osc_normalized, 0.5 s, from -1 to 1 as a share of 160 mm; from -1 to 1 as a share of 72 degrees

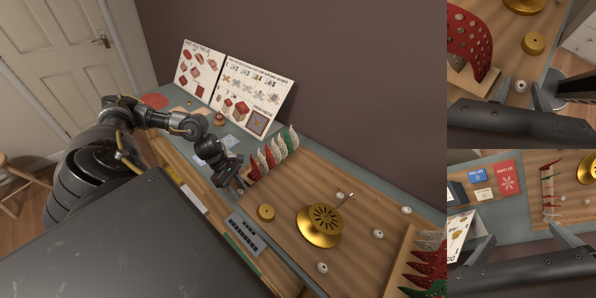R 564 -386 348, 0 0 -100, 0 100 0, 110. L 372 249 29, 14 -63 -77, -98 -22 0, 42. Base. Camera 106 58 594, 48 50 -72, 72 -69 0

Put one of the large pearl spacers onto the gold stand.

[0.000, 0.000, 0.000, 0.000, 0.000, 0.000, -1.00, 0.001, 0.001, 0.032, 0.000, 0.000, 0.000, 1.00, 0.000, 0.000, 0.000]
